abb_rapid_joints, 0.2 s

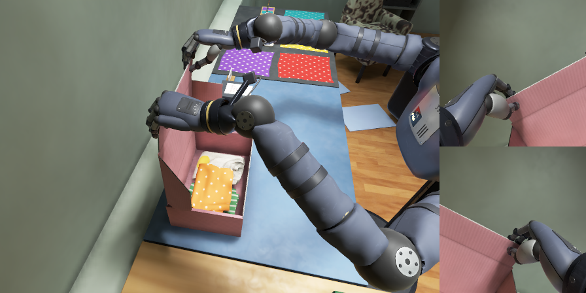R joints 92 13 -69 71 31 -61 63, 759 12 1188, 56 21 -81, 82 0 57, 0, tips 16 43 123, 27 56 125, 5 55 125, -13 55 122, -28 55 109. L joints 85 42 -58 80 50 -50 38, 758 238 1188, 56 -21 -80, -82 0 -57, 0, tips 16 -39 124, 21 -52 124, 8 -50 125, -14 -49 122, -28 -49 110. Torso joints 654. Base. Camera 551 648 1588, 14 -66 -73, -98 -19 -1
T_ROB_R: MoveAbsJ [92.5,12.6,-69.4,71.1,30.8,-60.7,63.3], vmax, fine, tool0;
T_ROB_R: g_MoveTo 0.0;
T_ROB_R: Set_thumb [16.1,43.3,122.9];
T_ROB_R: Set_index [27.0,55.9,124.9];
T_ROB_R: Set_middle [4.8,55.2,124.6];
T_ROB_R: Set_ring [-12.7,55.4,121.5];
T_ROB_R: Set_little [-28.0,54.6,108.9];
T_ROB_L: MoveAbsJ [85.1,42.2,-58.0,79.9,50.3,-50.5,38.3], vmax, fine, tool0;
T_ROB_L: g_MoveTo 0.0;
T_ROB_L: Set_thumb [16.0,-38.6,123.6];
T_ROB_L: Set_index [21.0,-51.9,124.4];
T_ROB_L: Set_middle [8.3,-50.0,125.1];
T_ROB_L: Set_ring [-13.8,-48.8,121.8];
T_ROB_L: Set_little [-27.6,-48.6,109.6];
Set_torso [653.6];
Set_base [0.0,0.0,0.0];

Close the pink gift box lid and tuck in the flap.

T_ROB_R: MoveAbsJ [91.8,13.3,-69.6,73.1,28.4,-60.6,65.1], vmax, fine, tool0;
T_ROB_R: Set_thumb [18.1,72.7,106.7];
T_ROB_R: Set_index [20.0,40.2,117.7];
T_ROB_R: Set_middle [4.7,44.7,119.6];
T_ROB_R: Set_ring [-11.8,48.8,118.6];
T_ROB_R: Set_little [-27.9,54.7,108.9];
T_ROB_L: MoveAbsJ [84.0,42.9,-57.8,82.0,47.2,-49.6,40.8], vmax, fine, tool0;
T_ROB_L: Set_thumb [17.2,-72.9,105.5];
T_ROB_L: Set_index [20.0,-35.0,115.8];
T_ROB_L: Set_middle [4.6,-38.0,118.1];
T_ROB_L: Set_ring [-11.3,-41.0,117.7];
T_ROB_L: Set_little [-27.6,-48.5,109.5];
